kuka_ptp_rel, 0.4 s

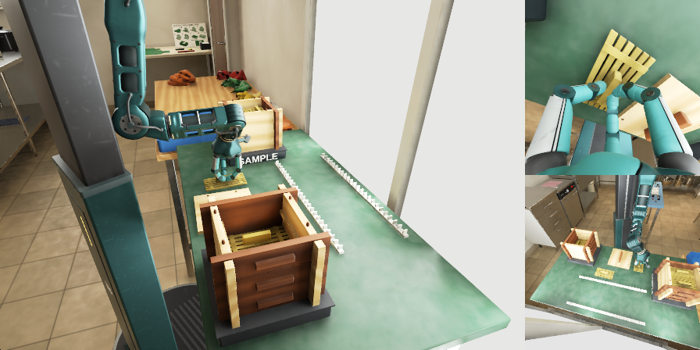R joints 28 -18 109 40 -97 94, 255 -13 26, -11 5 -99, -44 -90 0, 6, tips 0 -19 150, 7 4 147, -6 4 147. Torso joints 826. Base. Camera -263 -769 562, 58 64 -50, 73 -68 -2

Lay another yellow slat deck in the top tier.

PTP_REL {A1 0.03, A2 -0.24, A3 7.87, A4 -1.47, A5 -5.99, A6 -2.47}
GRIP(0.0)
